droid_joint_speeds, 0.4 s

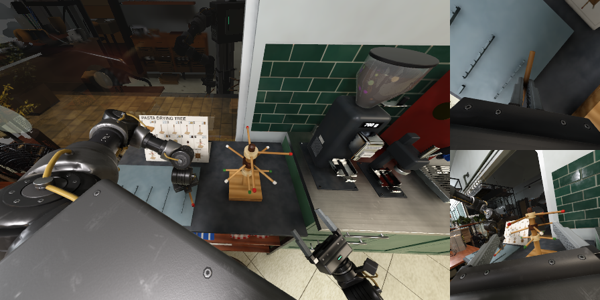R joints 22 55 -89 117 36 25 -144, 373 -130 1092, 48 84 24, 87 -50 0, 110. L joints 64 52 -110 117 -66 -46 26, 354 382 892, 15 21 -97, 79 -62 -1, 9. Torso joints 917. Base. Camera 119 37 1610, 58 31 -75, 47 -88 0

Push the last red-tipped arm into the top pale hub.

[0.00, 0.00, 0.00, 0.01, 0.00, 0.00, 0.00, 0.00, 0.27, 0.02, 0.01, 0.01, 0.28, 0.21, -1.51, 1.00, -0.002, 0.000, 0.000, 0.000]
